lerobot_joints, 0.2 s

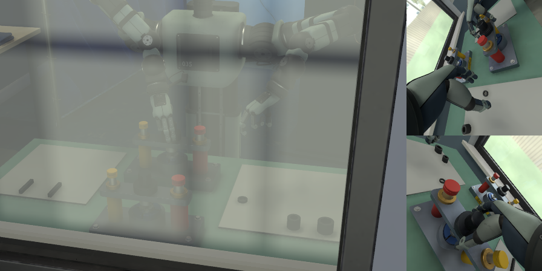R joints 135 13 48 121 32 10 -2, 451 -5 142, -9 15 -99, 95 30 -4, 73, tips 12 -5 105, 20 81 105, 5 81 106, -8 35 51. L joints 146 64 37 117 41 -21 -87, 452 246 172, 0 0 -100, -59 81 0, 56, tips 12 -5 105, 20 -73 105, 5 -73 105, -9 -34 55. Torso joints 736. Base. Camera 1944 450 844, -88 -21 -42, -23 97 -1
{"right_j1.pos": 135.4, "right_j2.pos": 13.4, "right_j3.pos": 48.0, "right_j4.pos": 121.4, "right_j5.pos": 32.5, "right_j6.pos": 10.0, "right_j7.pos": -1.6, "right_grip.pos": 90, "right_thumb_x.pos": 12.4, "right_thumb_y.pos": -4.8, "right_thumb_z.pos": 104.8, "right_index_x.pos": 19.9, "right_index_y.pos": 80.6, "right_index_z.pos": 105.4, "right_middle_x.pos": 4.6, "right_middle_y.pos": 80.8, "right_middle_z.pos": 105.5, "right_ring_x.pos": -8.1, "right_ring_y.pos": 34.8, "right_ring_z.pos": 50.5, "left_j1.pos": 146.1, "left_j2.pos": 64.3, "left_j3.pos": 36.8, "left_j4.pos": 116.8, "left_j5.pos": 40.7, "left_j6.pos": -20.9, "left_j7.pos": -86.9, "left_grip.pos": 69, "left_thumb_x.pos": 12.3, "left_thumb_y.pos": -4.7, "left_thumb_z.pos": 104.7, "left_index_x.pos": 20.0, "left_index_y.pos": -73.1, "left_index_z.pos": 105.3, "left_middle_x.pos": 4.9, "left_middle_y.pos": -73.5, "left_middle_z.pos": 105.5, "left_ring_x.pos": -8.5, "left_ring_y.pos": -33.6, "left_ring_z.pos": 55.0, "t1.pos": 736.4, "forward.pos": 0.0, "left.pos": 0.0, "turn_left.pos": 0.0}

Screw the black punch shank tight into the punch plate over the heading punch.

{"right_j1.pos": 132.9, "right_j2.pos": 19.5, "right_j3.pos": 42.4, "right_j4.pos": 115.2, "right_j5.pos": 15.3, "right_j6.pos": -4.1, "right_j7.pos": -36.1, "right_grip.pos": 89, "right_thumb_x.pos": 12.4, "right_thumb_y.pos": -3.7, "right_thumb_z.pos": 104.8, "right_index_x.pos": 19.9, "right_index_y.pos": 81.3, "right_index_z.pos": 105.3, "right_middle_x.pos": 5.7, "right_middle_y.pos": 81.2, "right_middle_z.pos": 105.6, "right_ring_x.pos": -8.1, "right_ring_y.pos": 33.8, "right_ring_z.pos": 54.6, "left_j1.pos": 146.0, "left_j2.pos": 64.3, "left_j3.pos": 36.8, "left_j4.pos": 116.6, "left_j5.pos": 40.7, "left_j6.pos": -21.1, "left_j7.pos": -87.0, "left_grip.pos": 70, "left_thumb_x.pos": 12.4, "left_thumb_y.pos": -3.9, "left_thumb_z.pos": 104.6, "left_index_x.pos": 20.0, "left_index_y.pos": -73.0, "left_index_z.pos": 105.3, "left_middle_x.pos": 4.9, "left_middle_y.pos": -73.7, "left_middle_z.pos": 105.5, "left_ring_x.pos": -8.5, "left_ring_y.pos": -33.5, "left_ring_z.pos": 54.9, "t1.pos": 736.1, "forward.pos": 0.0, "left.pos": -0.1, "turn_left.pos": 0.0}
